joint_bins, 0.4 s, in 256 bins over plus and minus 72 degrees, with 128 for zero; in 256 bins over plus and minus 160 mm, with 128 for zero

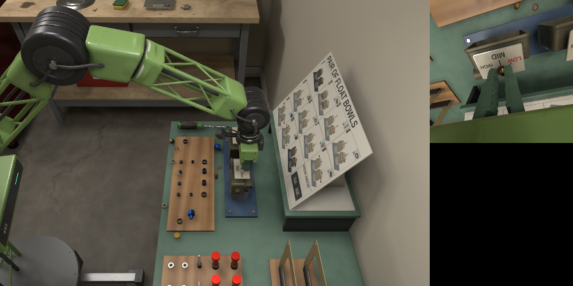R joints 6 42 80 0 58 5, 966 -99 1025, 0 0 -100, 19 98 0, 12. Torso joints 610. Base. Camera 740 -722 1866, 14 65 -75, 98 -20 1

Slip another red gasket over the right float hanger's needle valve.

128 129 127 128 129 128 0 128 128 128 128
